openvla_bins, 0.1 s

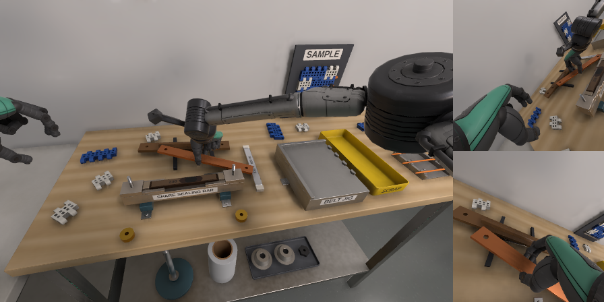R -78 17 622, -11 77 63, 16 -62 77, 26, tips 15 26 124, 23 67 125, 6 67 126, -10 41 59, -21 40 53. L -367 -14 401, 9 52 85, -31 82 -47, 50, tips 15 -14 124, 24 -79 125, 6 -80 126, -10 -40 66, -21 -39 59. Base. Head -12 31. Camera 1299, 3 -78 -63

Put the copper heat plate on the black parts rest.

128 128 128 128 128 128 29 128 128 128 128 128 128 128 128 128 128 128 128 128 128 128 128 128 128 128 128 128 133 128 128 128 128 128 128 128 128 128 128 128 128 128 128 128 128 128 128 128 128
